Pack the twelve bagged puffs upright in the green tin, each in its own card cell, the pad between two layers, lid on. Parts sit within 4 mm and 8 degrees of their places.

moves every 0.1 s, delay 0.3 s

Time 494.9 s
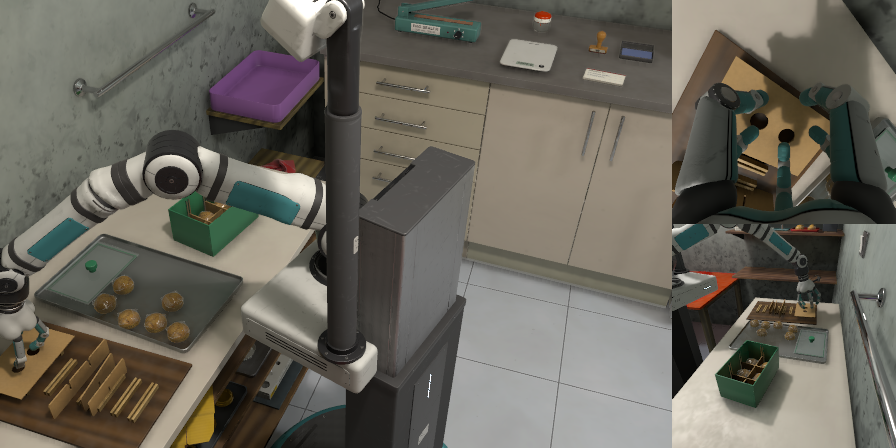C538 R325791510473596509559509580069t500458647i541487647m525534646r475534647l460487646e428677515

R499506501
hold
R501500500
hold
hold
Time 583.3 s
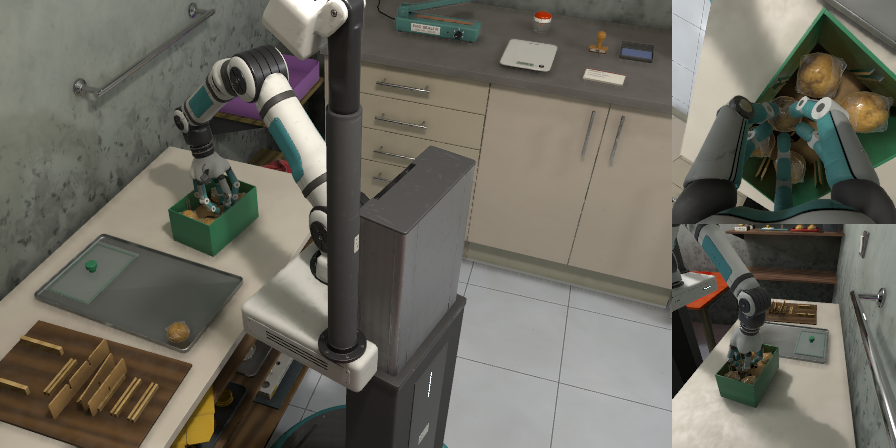C538 R424784630522596483435528571033t500476647i523493646m514520646r486519646l477493646e462663578

R501481500507501509500t500495500
R500486499504502505500m502502500r498502500
R500490496502503502500i501500500
R499492487501507501500
R498493475501511500500
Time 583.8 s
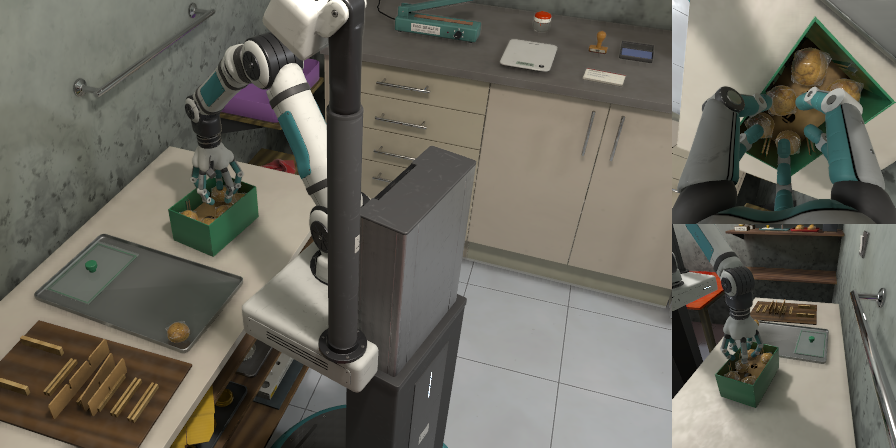C538 R423774630505600496433506574057t500463647i535489647m521529647r479529647l466489646e471650569

R497495462501515500500
R495498453501517500500
R494499449501518501500
R495499449501518501500
R495499449501518501500
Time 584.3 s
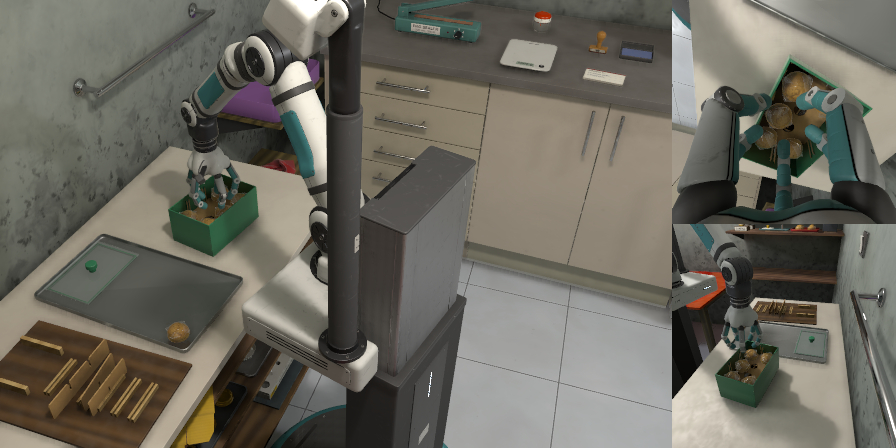C538 R422771618504600497448504585058t500463647i535489647m522530646r478530646l465489646e472646562

R495499449501518500500
R495499450500518500500
R495500450500518501500
R495501450500518501500
R496502450500518501500
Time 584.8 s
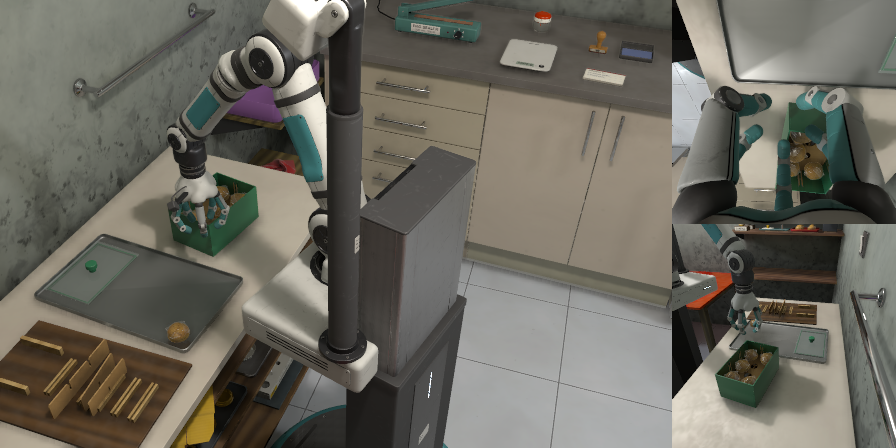C538 R417771588503600499483501598058t500463647i535489647m522530646r478530646l465489646e476638546

R496505452500518501500
R496509453500519501500
R495513455500519501500
R496517456500518501500
R496521458500518501500
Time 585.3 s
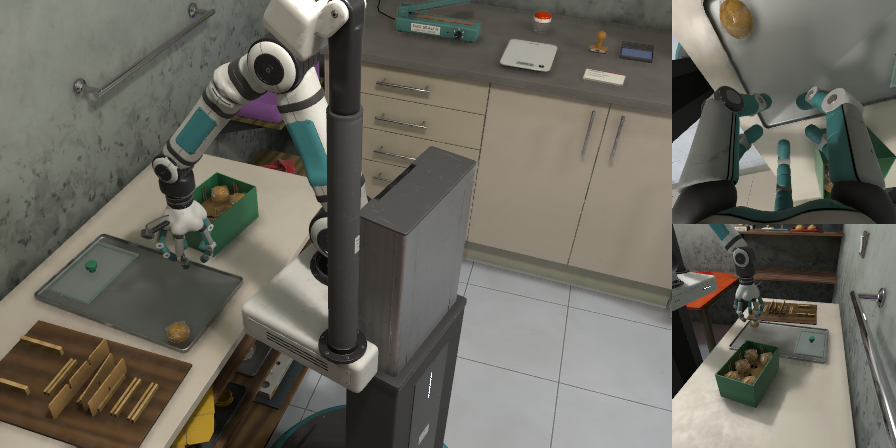C538 R414773564501600500513500599058t500463647i535489647m522530646r478530646l465489646e477636537

R496523460499518501500
R497525462499517501500
R497525466499516500500
R498519476500512500500
R499512486500507501500
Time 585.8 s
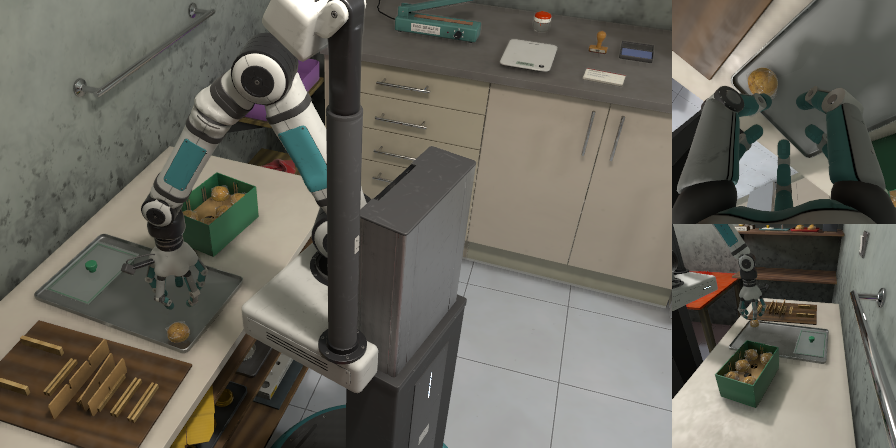C538 R410786539500600501548499588058t500463647i535489647m522530646r478530646l465489646e468639530

R501505494499503501500
hold
R501499500
hold
hold
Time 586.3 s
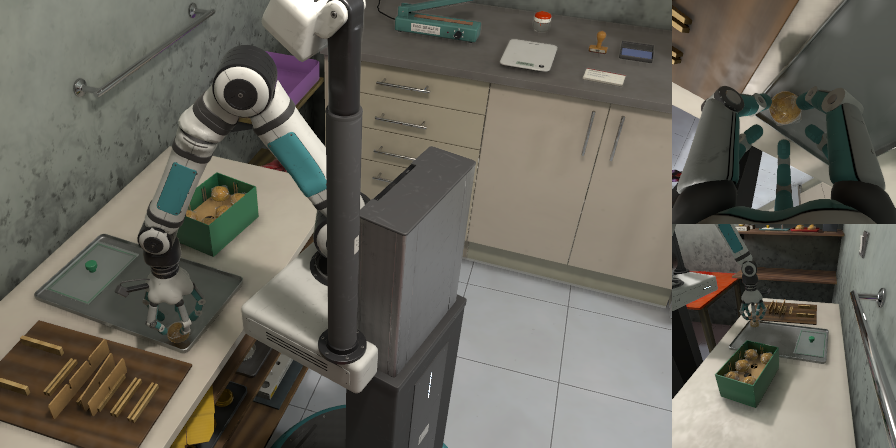C538 R409792531500600500558500581058t500463647i535489647m522530646r478530646l465489646e462642527

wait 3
R502499501
hold
R501499501
hold
hold
R501503500t500502500i498501500m499499500r501499500l501500500
